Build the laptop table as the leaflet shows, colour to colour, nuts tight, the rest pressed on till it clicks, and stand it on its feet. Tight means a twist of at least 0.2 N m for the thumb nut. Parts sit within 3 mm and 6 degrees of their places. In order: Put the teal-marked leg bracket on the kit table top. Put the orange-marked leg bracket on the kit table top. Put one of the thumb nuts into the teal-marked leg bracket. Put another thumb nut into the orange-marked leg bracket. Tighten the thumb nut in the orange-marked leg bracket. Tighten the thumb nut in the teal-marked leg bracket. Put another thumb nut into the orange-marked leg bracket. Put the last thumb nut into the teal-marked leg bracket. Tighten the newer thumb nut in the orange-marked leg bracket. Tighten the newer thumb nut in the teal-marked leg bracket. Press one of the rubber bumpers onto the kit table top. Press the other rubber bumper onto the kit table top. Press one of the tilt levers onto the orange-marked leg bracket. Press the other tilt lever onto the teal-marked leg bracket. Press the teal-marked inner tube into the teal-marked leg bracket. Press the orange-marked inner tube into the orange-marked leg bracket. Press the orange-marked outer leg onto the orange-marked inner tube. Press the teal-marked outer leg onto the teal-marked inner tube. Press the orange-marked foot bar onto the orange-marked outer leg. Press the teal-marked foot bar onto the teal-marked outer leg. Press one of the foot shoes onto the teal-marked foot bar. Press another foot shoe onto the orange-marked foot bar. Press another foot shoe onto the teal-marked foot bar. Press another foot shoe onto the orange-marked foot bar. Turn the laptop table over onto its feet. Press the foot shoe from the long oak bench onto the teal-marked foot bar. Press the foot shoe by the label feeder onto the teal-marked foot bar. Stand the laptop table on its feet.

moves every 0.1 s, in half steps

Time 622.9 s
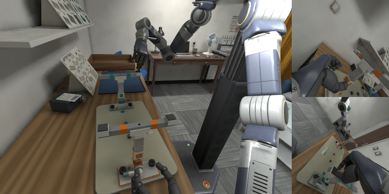C530 R494559426471595490527498404000t515537624i516557625m506544574r490541564l478540558e544554497 L507592301458507591591506541051t515486624i521420626m504420626r488420622l473418609e584552321

R494478510499502502500t500487500i499513500r500499501
R484466521500506504500t500485500i499514500r500499501
R460486544500512512500l500499501
R435516567501518519500t500495500
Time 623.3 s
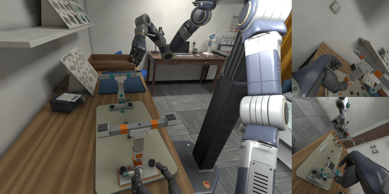C530 R488555431466594492522500403019t515523624i515571625m506544574r490540566l479539559e543552499 L507592301458507591591506541051t515486624i521420626m504420626r488420622l473418609e584552321

R429540575501520519500e536514518
R430554573501520519500
R433564568501518519500
R436570565499516518500
